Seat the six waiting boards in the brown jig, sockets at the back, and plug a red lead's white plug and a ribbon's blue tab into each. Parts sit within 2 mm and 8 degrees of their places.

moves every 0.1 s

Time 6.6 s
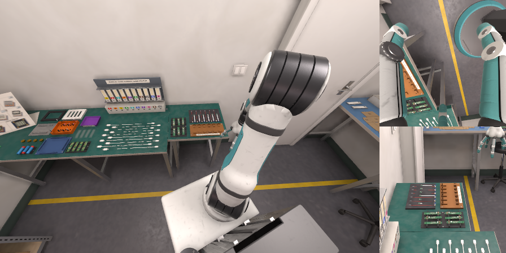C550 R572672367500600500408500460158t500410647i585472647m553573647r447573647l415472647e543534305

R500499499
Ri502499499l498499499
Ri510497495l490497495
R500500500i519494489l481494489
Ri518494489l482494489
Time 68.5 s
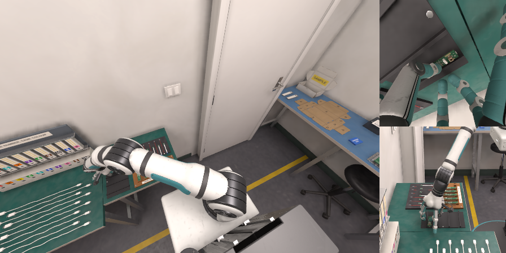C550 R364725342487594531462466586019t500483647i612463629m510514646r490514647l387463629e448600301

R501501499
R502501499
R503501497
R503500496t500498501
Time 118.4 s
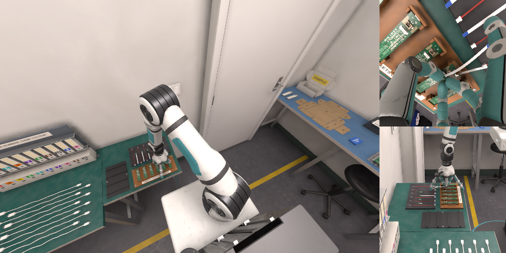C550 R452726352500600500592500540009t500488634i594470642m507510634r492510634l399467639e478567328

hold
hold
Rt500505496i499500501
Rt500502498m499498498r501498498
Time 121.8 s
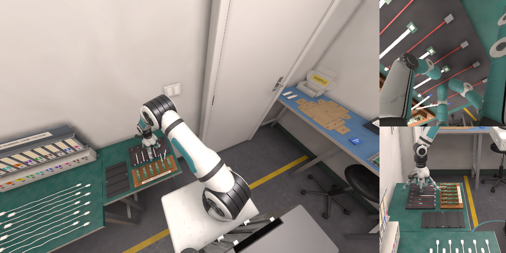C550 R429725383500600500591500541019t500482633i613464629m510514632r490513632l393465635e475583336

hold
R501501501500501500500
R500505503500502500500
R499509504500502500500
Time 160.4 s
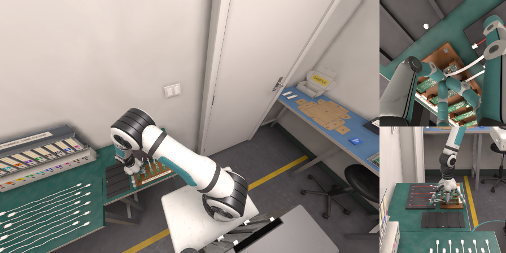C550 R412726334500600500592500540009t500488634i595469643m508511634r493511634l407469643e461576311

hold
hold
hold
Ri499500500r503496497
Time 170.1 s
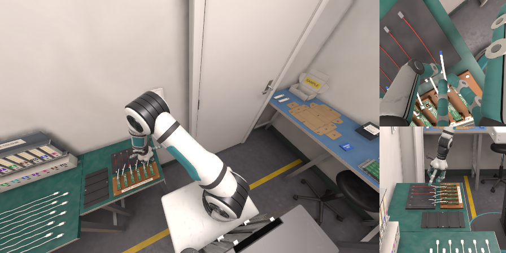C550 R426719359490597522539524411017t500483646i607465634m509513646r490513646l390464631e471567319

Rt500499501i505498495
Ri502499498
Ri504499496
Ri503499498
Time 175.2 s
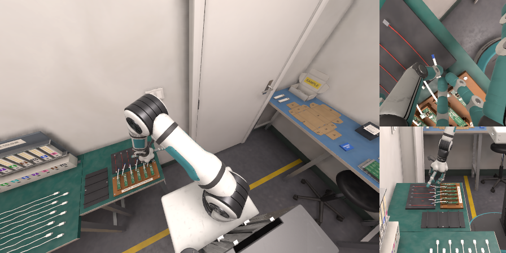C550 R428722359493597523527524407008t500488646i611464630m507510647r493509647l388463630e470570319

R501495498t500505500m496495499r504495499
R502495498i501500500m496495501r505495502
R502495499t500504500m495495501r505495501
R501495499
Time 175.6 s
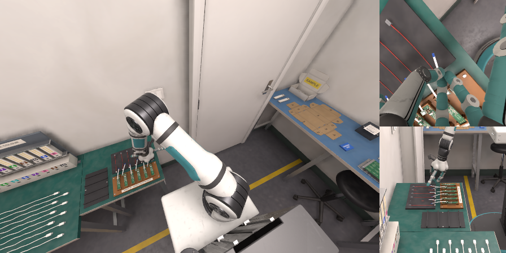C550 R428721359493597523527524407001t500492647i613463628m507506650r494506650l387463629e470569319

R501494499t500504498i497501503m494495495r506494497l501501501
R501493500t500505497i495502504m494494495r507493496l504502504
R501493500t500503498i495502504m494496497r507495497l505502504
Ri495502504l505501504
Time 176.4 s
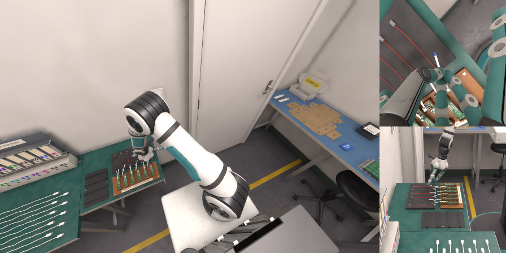C550 R428718359493597523527524407000t500492647i603466637m507504649r494503650l397467637e471567318

R503499503500493500500t500500499i501500499m497500498r503500499l499499499
R504501506500488500500t500494500i507498495m502506498r498506499l494498495
R504501504500491500500t500491499i510497492m506512499r495511497l491497492
Rt500492500m504510498r494512498l492497493
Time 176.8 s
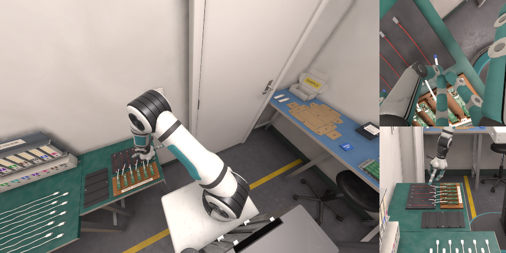C550 R428719361491597522538524411006t500487646i609465633m509508647r494505649l392465633e472567320

Rr495509498
Ri502499498
R501500499
R500505499500503500500m499500500r500501500
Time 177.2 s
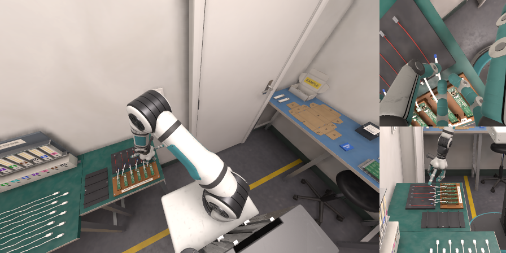C550 R428719361491597522538524411020t500482647i612463630m511514646r489514647l387463629e472567320

R499510498500506500500m499500500
R498512497501508500500
R498512496501508501500
R500510497
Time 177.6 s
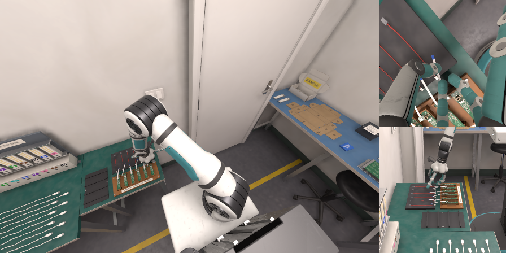C550 R427724360493597524529525407020t500482647i613463629m510514646r489514647l387463629e469571320

R501507499500501500500
R501504500
hold
hold
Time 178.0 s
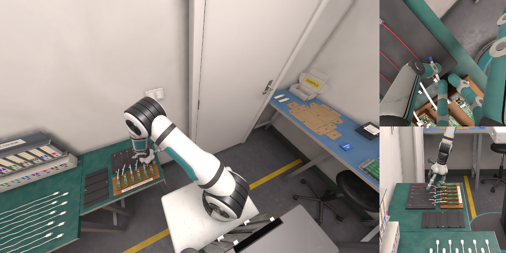C550 R427727359493597524528524407020t500482647i613463629m510514646r489514647l387463629e468573320

Rt500502500m499499500r501499500
hold
Rt500504499i499500501m498498499r502497499l502501502
Rt500501500i500500499m500499500r501499500l500501500
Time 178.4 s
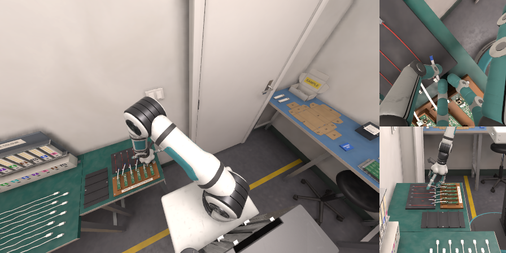C550 R427727359493597524528524407016t500485646i612463630m510513646r490513646l387463629e468573320

hold
Rt500503499i499500501m498498499r502498499l502501502
Rt500501500i503499498m499500500r501499500l499499500
hold
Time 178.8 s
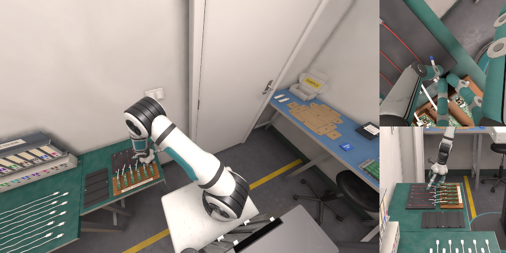C550 R427727359493597524528524407012t500487646i610464632m509512646r492511646l388464630e468573320

Rt500503499i501500499m499498499r502498499l503501502
R502496499t500499500i502500498m501501500r500501500l501500500
R502492499t500502499i501500499m499498499r501498499l500500499
R501491500t500498501i504499496m500500501r499501501l496499496
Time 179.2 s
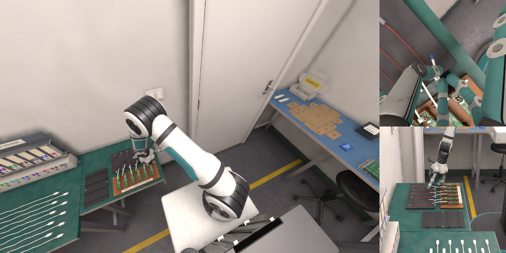C550 R428725359493597524528524407011t500488646i610464632m508512645r492511646l392465634e468572320

R501491500t500500501i503499497m500500501r500500501
R501493499t500503501m499498501r502497501
R501495499t500504500m498496500
R501496498t500505500m497496500r503495500
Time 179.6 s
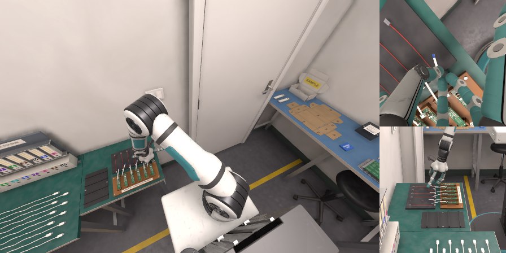C550 R427722359493597524528525407006t500490647i610464632m508510647r493509647l392465634e469570319

R502495498t500505500m497496500r504494501
R502495499t500505500m496496500r505494502
R501495499m495494502
R501495499t500503499i502499498m495495500r505495498
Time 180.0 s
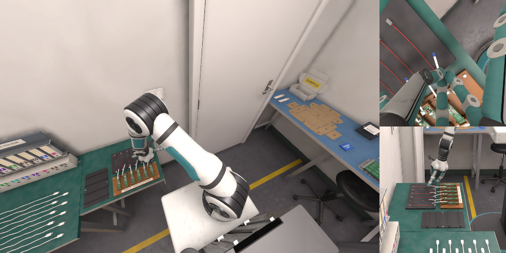C550 R427720359493597524528524407000t500494647i610464632m507507651r494506651l392465634e470569319

R501494499t500506496i499500500m495495494r507493496l498499498
R501493500t500505498i499500501m495496494r506495497l499499499
R502493500t500505498m496497494r506495497
Rt500505498i500501500l500500499
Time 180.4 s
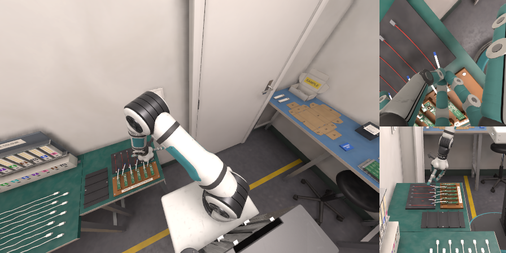C550 R428718359493597524528524407000t500494648i609465633m507506648r494505651l393465634e471567318

Rt500504498i500501500m495497497r506495497
Ri500500499
Ri499500501l496499497
Ri498500501m495497497
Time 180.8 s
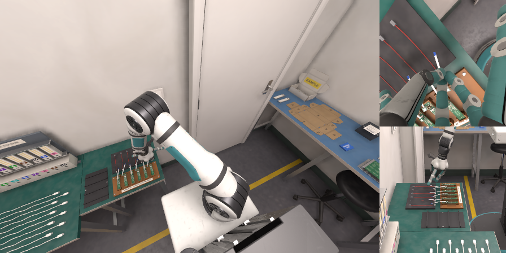C550 R428718359493597524528524407000t500494648i608465634m507506648r495505651l395466636e471567318

R501498499r505496497
Rt500504497i499500501
Rt500503497
Rt500504497
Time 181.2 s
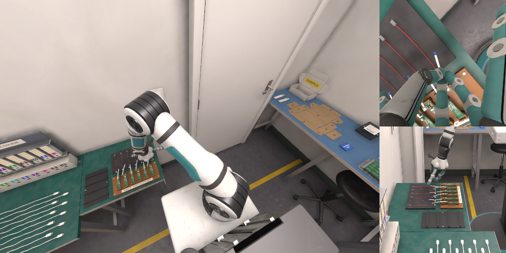C550 R428718359493597524528524407000t500493647i607465634m507505648r495503650l391465633e471567318

R501499500i500500499m495497497
R502500503500495500500t500502498i501500499m497500498r503500499
R504502506500488500500t500495499i504499497m500505499r499506500l498499498
R504501504500490501500t500489499i508497493m503509499r495512498l496499496
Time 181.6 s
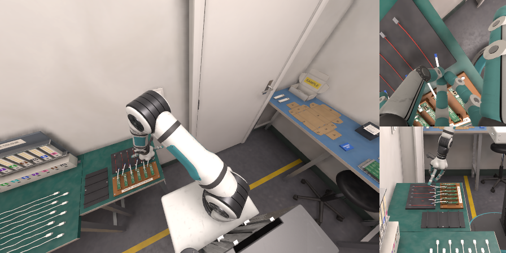C550 R428719360491597523538524411003t500490646i606466635m508507647r495505650l391464633e472567319

Rt500489500m504508500r493514499
R501499500t500493500i504499496m503506500r493512499
Ri502500498r497505499l498499498
Ri502500498
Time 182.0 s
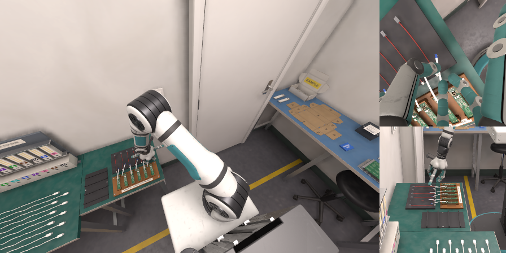C550 R428719361490597523539525411022t500481646i610465632m511514647r489516647l391465633e472567320

Ri503499497
R501501499500501500500i502499497r500499499l496499496
R500506498500504500500t500501500i504498496
R499511497500507500500i502499498
R499512497500508500500i504499496m499500500
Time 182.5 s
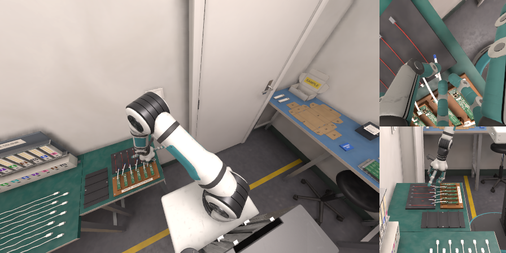C550 R428721360491597523535524410021t500481646i611464631m511515647r489515646l390465632e470569320

R500511498500507500500i501500499
R501510498
R501507499500501500500
hold
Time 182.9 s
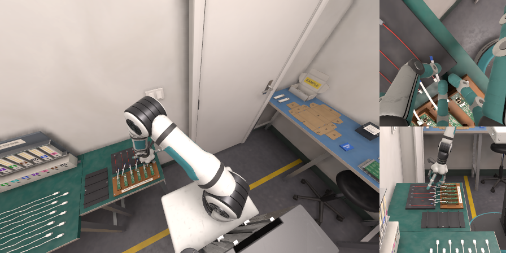C550 R428726360493597523527524407020t500482646i613463629m510515647r489515646l390465632e468573321

hold
Rm500499500r501500500l497499497
Rt500504500m498497500r503497500
Rt500502499i499500501m499498499r502499499
Rt500504498i495501504m497497498r502497498l501500500
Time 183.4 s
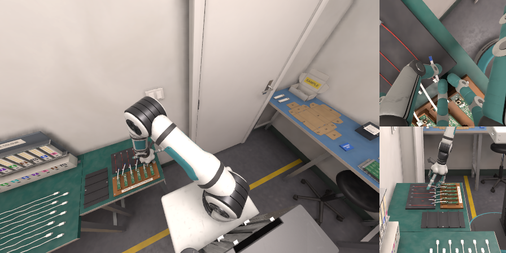C550 R428727360494597523527524407017t500484646i613463629m510513647r490513646l390465632e468573321

Rt500504498i494502505m498497498r502497498l502501502
Rt500498501i501500499m501501501r499502501l496499496
Rt500500502m500500502r500500502
Rt500499500i503499498m500499500r500501500l496498496
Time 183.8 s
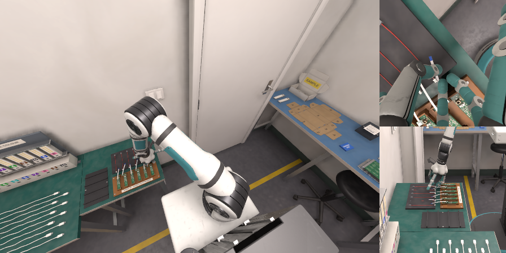C550 R428727360493597523527524407014t500485646i611464630m509512647r491512646l391465633e468573321

Rt500499501i502499498m500500501r500501501l496498496
Rt500499500m500499500r500500501
Rt500503499i498501501m498498499r501498499l497499498
Rt500501500i501500500m499500500r501498500l497499497
Rt500502499i500500501m498498499r501498499l498500498
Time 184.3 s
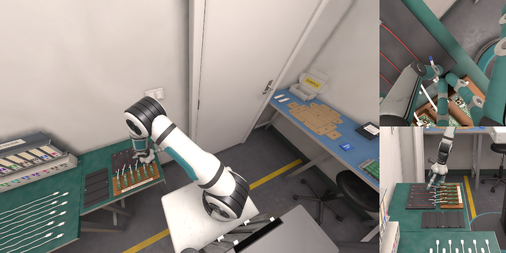C550 R428727360493597523527524407011t500486646i611464630m508510646r492512646l389464631e468573321

R501497499t500499501i502499499m501501500r500501500l498500498
R501493499r500500501l499500499
R501491499r500500501
R501491500
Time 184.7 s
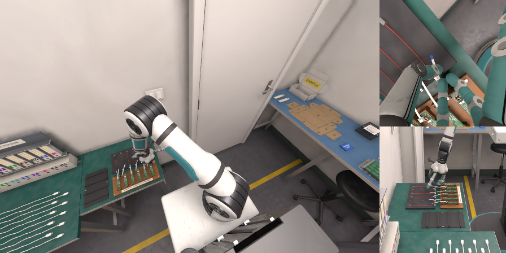C550 R428725359493597523528524407012t500486646i613463629m508511646r492512647l388464629e469572320

R501493500t500504500m498497500r502497499
R501495499t500505500r503495499
R502495498t500505500m497497500r503496500
R502495498t500505500m497496500r503496500
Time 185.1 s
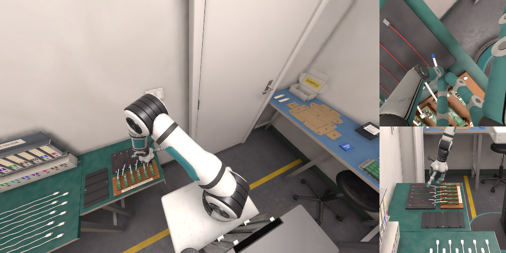C550 R428722359493597523527524407005t500490647i613463629m507509647r493508647l387464629e470570319

R501496499t500505500m497496500r505495502
R501496499t500505500m495495502r505495501
R501494499t500502499m495496501r505495499
R502493499t500506497i497501503m494495495r507493496l504501503
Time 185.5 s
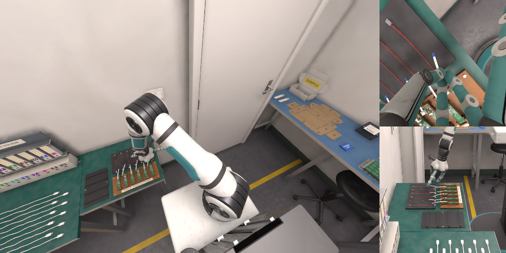C550 R428720359493597523528524407000t500494648i613463629m507506651r494506651l387464629e470568319

R502493500t500505497i496502504m495496495r506494497l505501505
R501493500i496502504l505501504
Ri497501503l506502505
R501498499i497501502l502501502
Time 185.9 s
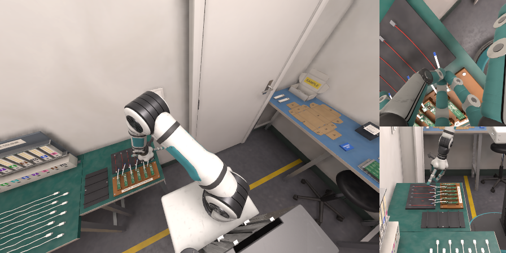C550 R428718359493597523527524407000t500494647i609465633m507506649r494505651l395466636e471567318

Rl498500499
Ri498500501
Ri497501502
R503500502500494500500t500502498i499500501m496498497r504497497l498499498
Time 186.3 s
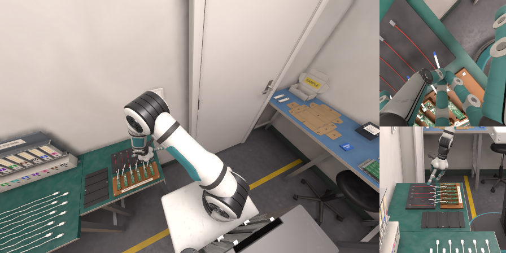C550 R428718359493597523528524407000t500494647i605466635m507506649r494505651l394466635e471567318

R504501505500488500500t500495499i503499497m500504498r500503498l496498496
R504501505500490500500t500489500i507498494m503508498r495511499l494498495
Rt500490500i507498494m504509499r496510497l495498495
Rr496509497
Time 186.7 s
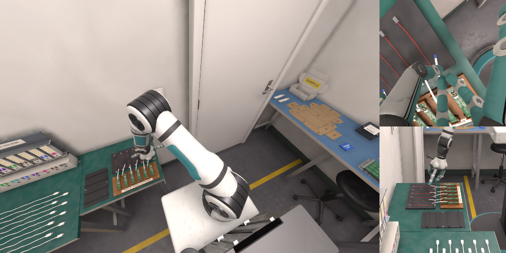C550 R428719361491597522539524411012t500485647i610464631m509511646r492510648l389464630e472567320

Rt500497500r497504498
hold
R500503498500503501500
R499509497500506501500
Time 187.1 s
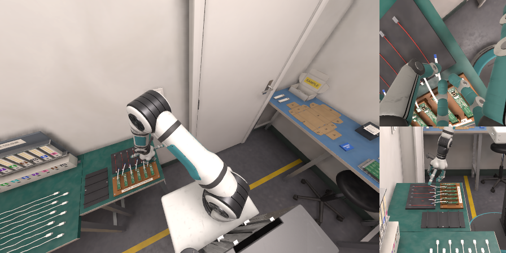C550 R428719361491597522538524411020t500482647i612464630m511515647r490514646l387463629e472568320

R499512497500507500500
R499512497500508500500
R499510498
R501509499500502500500
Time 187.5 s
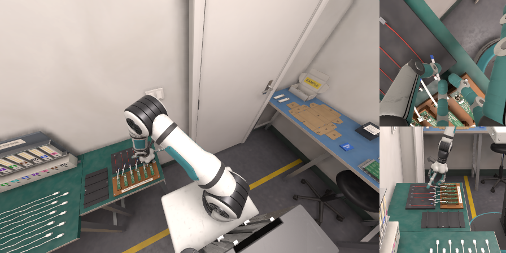C550 R428725359493597523528524407020t500482647i612464630m511515647r489514646l387463629e469572320

R501505499
hold
hold
Rt500501500m499499500r501500500
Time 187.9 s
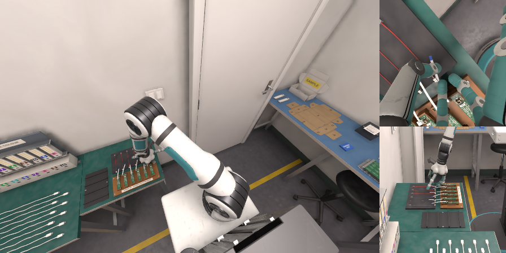C550 R427727359493597523527524407020t500482647i612464630m511515647r489514646l387463629e468573321

Rt500504500m497496500r503498500
Rt500503498i499500501m498498498r502499499l501501502
Rt500505498i495501504m497497498r503497499l504501504
Rt500504498i494502505m498497498l506502505
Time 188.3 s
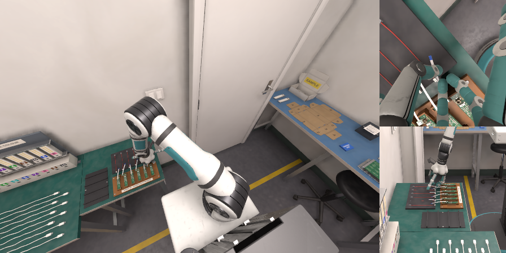C550 R427727359493597523528524407012t500487645i610464632m508512645r492511646l389464631e468573321

R501496500i494502505r502498499l506502505
R501493500t500497502i504499497m502502502r499501501l497499497
R501491500i506498495m502503502
R501491499t500501500i503499498m499500500r501499500l497499498
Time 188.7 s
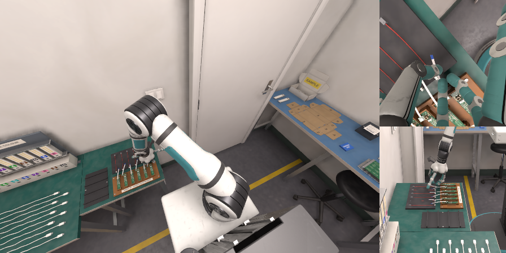C550 R427724359493597523528524407013t500485646i612464630m509512646r492511646l389464630e469572320

R501493499t500501501i501500498m499499501r501499501l497499498
R501494499t500504500m498497500r502497500
R502495499t500504501i502499498m498497501r502497501
R502496499t500505500m497496500r503496500
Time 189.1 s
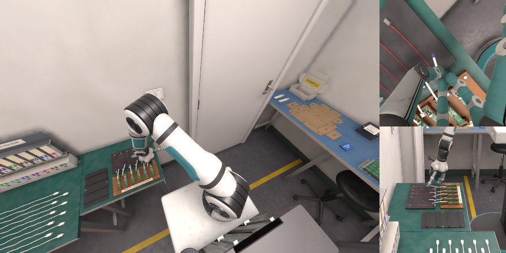C550 R428722359493597523528524407006t500490647i613463629m507510647r493509647l388464630e470570319

R502496498t500505500m497496500r504496500
R501495498t500505500m495494501r505494502
R501494499t500502499m495494501
R501494500t500505497i497501502m495495496r506494496l500501500
